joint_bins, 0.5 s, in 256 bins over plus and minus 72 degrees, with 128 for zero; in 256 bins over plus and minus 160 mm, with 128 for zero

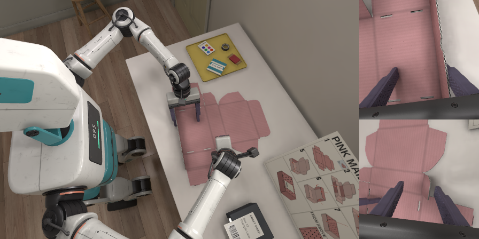R joints 110 34 -111 83 -65 57 48, 587 -99 71, 24 39 -89, -3 -91 -41, 70. L joints 103 36 -105 100 -71 64 -32, 468 66 17, 2 -35 -94, -100 1 -3, 94. Torso joints 217. Base. Camera 401 -265 863, 4 38 -93, 98 -20 -4

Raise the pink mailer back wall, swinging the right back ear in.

129 111 123 114 124 139 130 66 128 128 128 128 128 128 128 188 128 128 128 128
